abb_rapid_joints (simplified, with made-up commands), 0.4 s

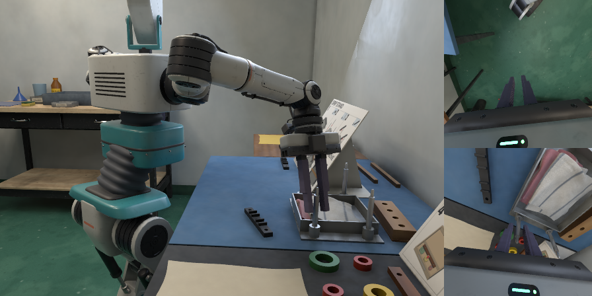R joints 75 139 -90 126 -105 84 -65, 62 -621 878, -20 -28 -94, 82 -58 0, 28. L joints 127 61 -119 140 -87 88 -54, 332 275 930, 15 20 -97, -79 62 0, 19. Torso joints 311. Base. Camera -621 -933 1180, 73 64 -23, 66 -75 0
T_ROB_R: MoveAbsJ [75.0,139.4,-89.7,125.8,-105.1,83.6,-65.4], v10, fine, tool0;
T_ROB_R: g_MoveTo 27.7;
T_ROB_L: MoveAbsJ [126.7,60.6,-118.7,139.6,-87.1,88.4,-53.8], v10, fine, tool0;
T_ROB_L: g_MoveTo 19.1;
Set_torso [311.5];
Set_base [0.0,0.0,0.0];

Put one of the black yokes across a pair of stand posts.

T_ROB_R: MoveAbsJ [73.9,139.7,-82.6,128.6,-99.9,88.2,-64.7], v100, fine, tool0;
